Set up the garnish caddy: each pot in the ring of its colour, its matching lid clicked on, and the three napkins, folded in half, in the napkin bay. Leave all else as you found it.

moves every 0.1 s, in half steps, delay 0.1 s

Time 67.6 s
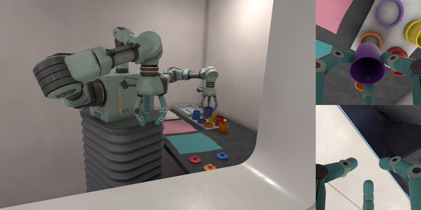C514 R492557425500600500574500567039t500472646i524514646m476514646e435517389 L586595610500600499522501598048t500530646i529483646m472484646e521542636

L476528595
L482544567500502500500
L489550538
L492546517
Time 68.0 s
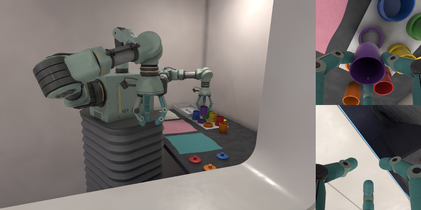C514 R492557425500600500574500567039t500472646i524514646m476514646e435517389 L582599627500600499522501598048t500530646i529483646m472484646e513543637

L497530505
hold
hold
L496498501
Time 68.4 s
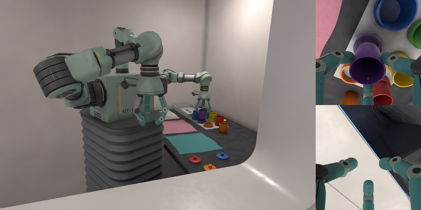C514 R493557425500600500574500567039t500472646i524514646m476514646e435517389 L582605629500600499522501597048t500530646i529483646m472484646e512546638

hold
hold
L496500501i491507497m510506496
L496504501
L494508501
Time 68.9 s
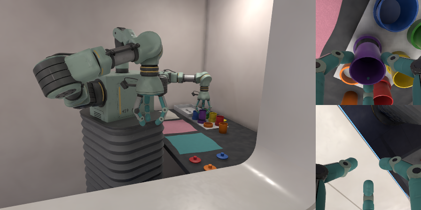C514 R492557425500600500574500567039t500472646i524514646m476514646e435517389 L582606629500600499522501597048t500531646i529483646m472484646e512546638

L494510501
L494510501
L494510501
L496512501
